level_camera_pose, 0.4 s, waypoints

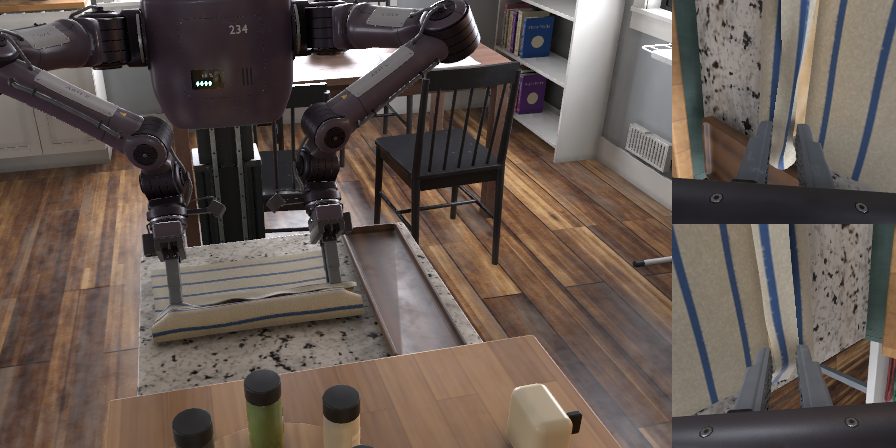R -277 672 1003, 14 77 -62, 16 -64 -75, 19. L -11 672 1061, 14 77 -62, -16 64 75, 19. Base. Camera 727, 0 47 88, 100 1 0
R431668501514577438516436425019 L497668515514577438484564575019 B500500500

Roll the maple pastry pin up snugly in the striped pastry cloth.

R430666503513581443517442421019 L497666517513581443483558579019
